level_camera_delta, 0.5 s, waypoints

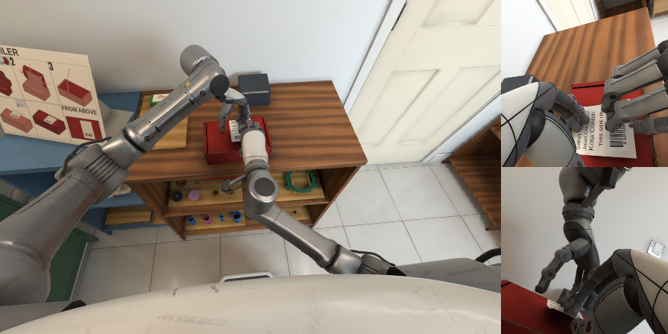R -21 542 457, -18 64 75, 4 -76 65, 18, tips 15 32 134, 25 66 136, 6 66 135, -11 66 131. L -55 548 506, -11 97 -23, -76 -23 -60, 59, tips 12 -13 134, 25 -90 135, 7 -86 135, -11 -89 131. Base. Camera 637, 0 85 53, 100 0 0

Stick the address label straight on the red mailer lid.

R503500486478500497503t500498500i500501500m500500500r500502500 L499509499497500502507t500500500i500500501m499485503r499493501 B500500500
